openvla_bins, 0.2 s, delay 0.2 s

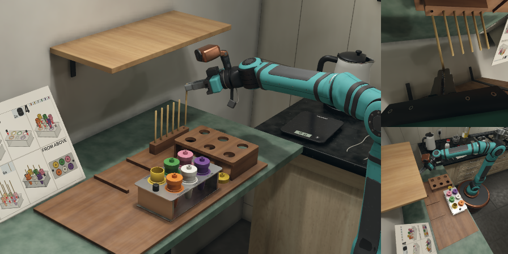R -4 -134 2105, -91 16 38, -29 40 -87, 4. Camera 1885, 4 -90 -43

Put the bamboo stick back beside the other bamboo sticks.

127 128 128 128 128 128 1
